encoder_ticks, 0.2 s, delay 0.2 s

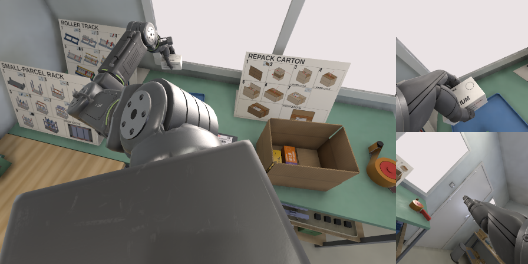R joints -6 77 -23 104 30 13 37, 504 -338 1100, 56 31 -77, 67 37 64, 25, tips 47 87 63, 22 121 82, 4 129 85, -15 122 82, -34 104 71. L joints -48 39 74 82 63 -59 17, 142 746 1078, 26 -13 -96, -36 -93 3, 43, tips 13 -11 104, 17 -66 105, 3 -66 105, -10 -66 102, -23 -66 92. Torso joints 918. Base. Head 75 57. Camera 69 70 1576, 14 53 -84, 97 -26 0
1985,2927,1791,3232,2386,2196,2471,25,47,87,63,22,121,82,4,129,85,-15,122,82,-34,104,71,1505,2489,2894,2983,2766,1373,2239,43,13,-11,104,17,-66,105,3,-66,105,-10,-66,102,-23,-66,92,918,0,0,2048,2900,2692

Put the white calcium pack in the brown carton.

1985,2927,1791,3232,2386,2197,2471,25,47,87,63,22,120,82,4,129,85,-15,121,82,-34,104,71,1539,2419,2787,3203,2792,1410,2150,28,14,-34,100,17,-54,103,3,-58,104,-10,-63,102,-23,-65,92,918,0,0,2048,2900,2692
